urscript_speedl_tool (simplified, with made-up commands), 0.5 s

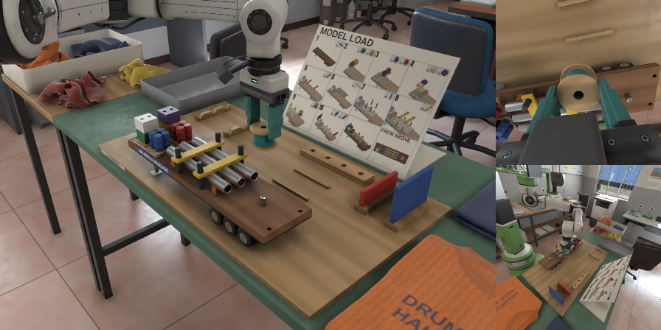R 25 430 872, 0 100 0, 65 0 -76, 54. Base. Camera 606, -1 51 86, 100 2 0

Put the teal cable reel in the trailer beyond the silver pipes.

speedl(in_tool([-0.138, 0.153, 0.013, 0.00, 0.00, 0.00]), a=5)
rq_move(133)
set_base([0.000, 0.000, 0.000])
